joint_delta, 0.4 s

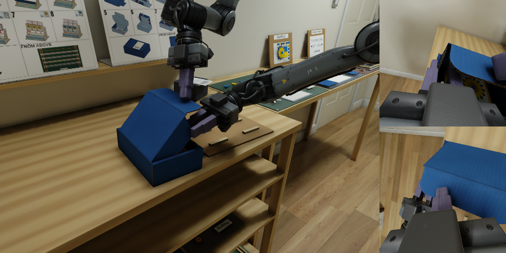R joints 14 10 -20 95 -64 -60 67, 497 -50 186, 34 37 -86, 41 -89 -22, 0. L joints 12 1 -68 61 59 -13 35, 524 11 120, 97 2 -24, 5 -99 10, 22. Torso joints 689. Base. Camera 913 476 423, -57 -69 -44, -78 62 3

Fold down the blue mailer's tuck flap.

R500499502500497500503501 L466640519717392373511523
